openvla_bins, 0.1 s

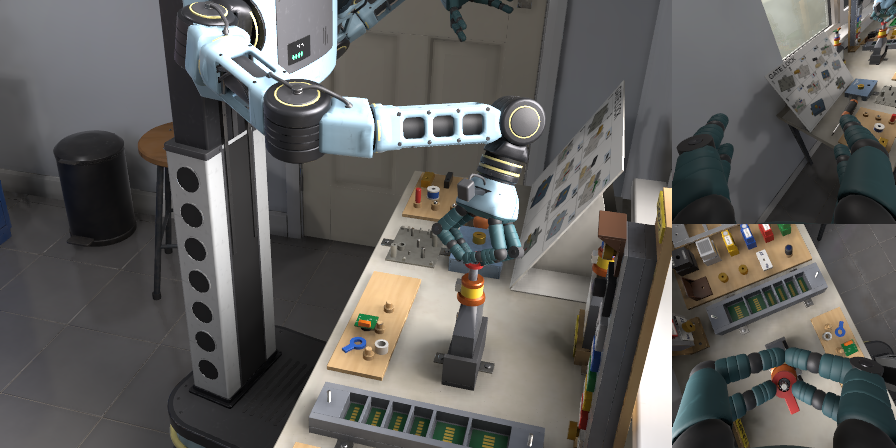R 189 63 1151, -29 94 17, -76 -33 56, 0, tips 19 -6 109, 19 8 109, -19 15 109, -19 -15 109. L 335 -466 1794, 55 69 -47, -83 53 -19, 112, tips 19 66 131, 19 -66 131, -19 -66 131, -19 66 131. Base. Camera 834, 0 -86 -51

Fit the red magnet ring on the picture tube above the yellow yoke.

128 132 131 128 128 128 0 128 128 128 128 128 128 128 128 128 128 128 128 128 128 128 128 128 128 255 128 128 128 128 128 128 128 128 128 128 128 128 128 128 128
